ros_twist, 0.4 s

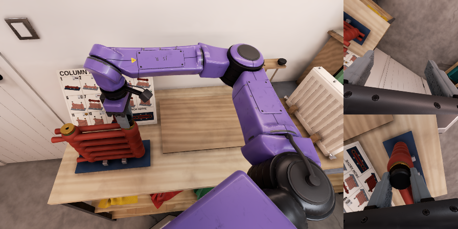R 460 -86 270, 0 0 -100, -80 59 0, 35. L 469 372 460, 0 0 -100, 0 100 0, 94. Base. Head -33 52. Camera 114 -41 695, 52 -34 -79, -54 -84 0

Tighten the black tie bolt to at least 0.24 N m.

right_twist: {linear: {x: 0.000, y: 0.000, z: 0.000}, angular: {x: 0.00, y: 0.00, z: -0.01}}
right_gripper: {position: 0.050}
left_twist: {linear: {x: 0.000, y: 0.000, z: 0.000}, angular: {x: 0.00, y: 0.00, z: 0.00}}
left_gripper: {position: 0.094}
cmd_vel: {linear: {x: 0.000, y: 0.000}, angular: {z: 0.000}}
head: {pan: 0.00, tilt: 0.00}
